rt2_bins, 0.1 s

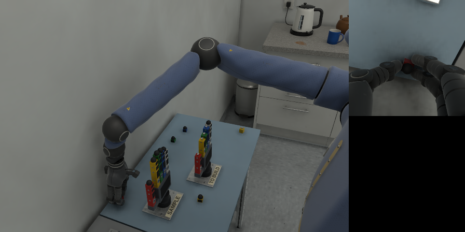R 823 204 24, 8 1 -100, -30 95 -2, 17, tips 0 -21 177, 15 18 178, -15 19 178. Base. Camera 176 768 941, 45 -70 -55, -85 -52 -4

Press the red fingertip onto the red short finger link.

0 128 128 128 128 128 128 231 128 128 128 128 128 128 128 128 128 128 128 128
